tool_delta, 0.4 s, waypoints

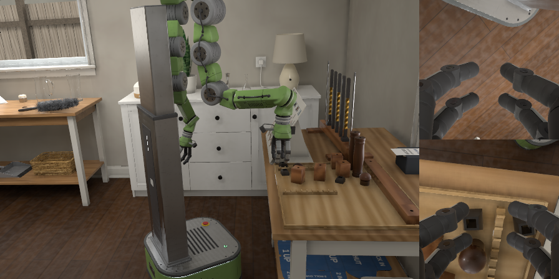R 259 570 1438, -7 100 -1, -4 1 100, 38, tips 18 -27 147, 18 27 146, -18 27 146, -18 -27 147. L -214 795 2031, -32 93 -17, -66 -34 -67, 20, tips 18 18 146, 18 -18 146, -18 -18 146, -18 18 146. Base. Camera 1402, -2 31 95, 100 5 0

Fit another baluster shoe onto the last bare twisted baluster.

R501502502500500500500t500500500i500500500m500500500r500500500 Lt500500500i500500500m500500500r500500500 B500500500
